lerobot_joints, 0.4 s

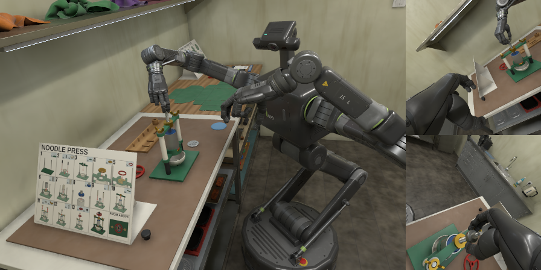R joints 129 50 -97 83 129 -79 -36, 513 -208 299, -1 -1 -100, 30 95 -1, 25, tips 15 26 124, 24 66 126, 7 66 126, -10 40 66, -21 39 59. L joints 127 69 -72 109 111 -74 7, 440 236 384, 22 -20 -96, -71 64 -30, 66, tips 15 -6 124, 24 -87 125, 7 -88 125, -10 -41 66, -21 -39 60. Torso joints 189. Base. Camera 830 823 736, -36 -80 -48, -88 46 -10
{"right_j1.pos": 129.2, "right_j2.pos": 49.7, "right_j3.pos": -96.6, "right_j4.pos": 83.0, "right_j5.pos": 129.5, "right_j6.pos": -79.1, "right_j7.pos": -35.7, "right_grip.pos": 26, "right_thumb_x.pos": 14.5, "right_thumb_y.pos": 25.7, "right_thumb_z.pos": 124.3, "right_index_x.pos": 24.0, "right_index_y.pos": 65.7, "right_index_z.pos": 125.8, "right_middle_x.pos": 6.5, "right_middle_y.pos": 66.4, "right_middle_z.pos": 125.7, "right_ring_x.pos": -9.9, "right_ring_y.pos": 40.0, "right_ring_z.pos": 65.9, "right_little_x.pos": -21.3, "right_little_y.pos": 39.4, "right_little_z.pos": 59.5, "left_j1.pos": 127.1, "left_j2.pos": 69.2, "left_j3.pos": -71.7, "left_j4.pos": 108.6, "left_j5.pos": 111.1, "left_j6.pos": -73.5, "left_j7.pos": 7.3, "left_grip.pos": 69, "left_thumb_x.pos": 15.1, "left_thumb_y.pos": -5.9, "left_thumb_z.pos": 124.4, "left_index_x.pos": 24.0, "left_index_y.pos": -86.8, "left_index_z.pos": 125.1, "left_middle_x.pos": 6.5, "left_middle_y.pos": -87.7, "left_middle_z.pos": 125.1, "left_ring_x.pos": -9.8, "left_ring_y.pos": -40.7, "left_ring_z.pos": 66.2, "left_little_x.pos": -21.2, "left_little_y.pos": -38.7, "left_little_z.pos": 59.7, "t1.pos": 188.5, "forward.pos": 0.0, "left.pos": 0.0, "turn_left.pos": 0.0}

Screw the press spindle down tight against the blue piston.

{"right_j1.pos": 143.4, "right_j2.pos": 52.1, "right_j3.pos": -109.7, "right_j4.pos": 101.9, "right_j5.pos": 103.4, "right_j6.pos": -67.6, "right_j7.pos": 26.6, "right_grip.pos": 8, "right_thumb_x.pos": 16.5, "right_thumb_y.pos": 43.7, "right_thumb_z.pos": 119.3, "right_index_x.pos": 22.1, "right_index_y.pos": 55.5, "right_index_z.pos": 123.4, "right_middle_x.pos": 5.5, "right_middle_y.pos": 56.4, "right_middle_z.pos": 122.4, "right_ring_x.pos": -9.8, "right_ring_y.pos": 40.0, "right_ring_z.pos": 60.6, "right_little_x.pos": -20.5, "right_little_y.pos": 40.5, "right_little_z.pos": 55.3, "left_j1.pos": 126.9, "left_j2.pos": 69.1, "left_j3.pos": -71.9, "left_j4.pos": 108.5, "left_j5.pos": 111.0, "left_j6.pos": -73.3, "left_j7.pos": 7.2, "left_grip.pos": 69, "left_thumb_x.pos": 14.8, "left_thumb_y.pos": -5.6, "left_thumb_z.pos": 124.4, "left_index_x.pos": 23.9, "left_index_y.pos": -87.0, "left_index_z.pos": 125.1, "left_middle_x.pos": 6.6, "left_middle_y.pos": -87.5, "left_middle_z.pos": 125.0, "left_ring_x.pos": -9.8, "left_ring_y.pos": -40.7, "left_ring_z.pos": 66.2, "left_little_x.pos": -21.0, "left_little_y.pos": -38.6, "left_little_z.pos": 59.8, "t1.pos": 189.3, "forward.pos": 0.0, "left.pos": -0.2, "turn_left.pos": 0.0}
